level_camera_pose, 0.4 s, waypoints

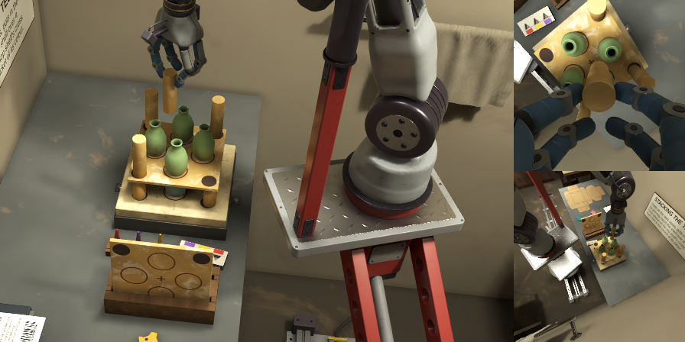R -70 951 1216, -1 100 1, -79 -1 62, 24, tips 19 -20 147, 18 20 147, -18 13 145, -18 -12 145. Base. Camera 2054, 7 70 71, 100 -9 0
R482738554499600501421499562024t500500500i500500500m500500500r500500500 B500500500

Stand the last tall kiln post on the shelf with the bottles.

R501745538500600500421500562009t500505499i500494498m500502500r500498500 B500499500
